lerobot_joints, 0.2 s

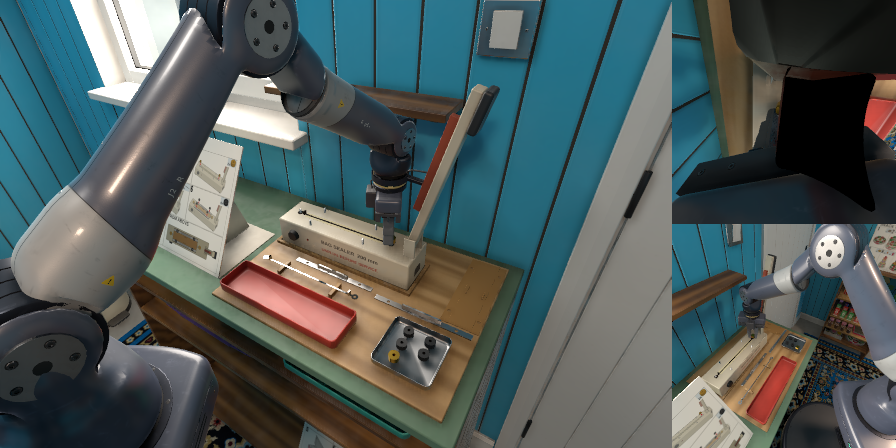R joints 44 58 65 0 56 55, 465 -386 104, 1 0 -100, -99 15 -1, 19. Torso joints 584. Base. Camera -168 -311 600, 81 4 -59, 1 -100 -6
{"j1.pos": 43.7, "j2.pos": 58.4, "j3.pos": 65.5, "j4.pos": 0.3, "j5.pos": 55.6, "j6.pos": 54.7, "grip.pos": 17, "t1.pos": 584.3, "forward.pos": 0.0, "left.pos": 0.0, "turn_left.pos": 0.0}

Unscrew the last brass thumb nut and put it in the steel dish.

{"j1.pos": 43.9, "j2.pos": 58.5, "j3.pos": 65.4, "j4.pos": 0.4, "j5.pos": 56.2, "j6.pos": 32.5, "grip.pos": 14, "t1.pos": 584.2, "forward.pos": 0.0, "left.pos": 0.0, "turn_left.pos": 0.0}
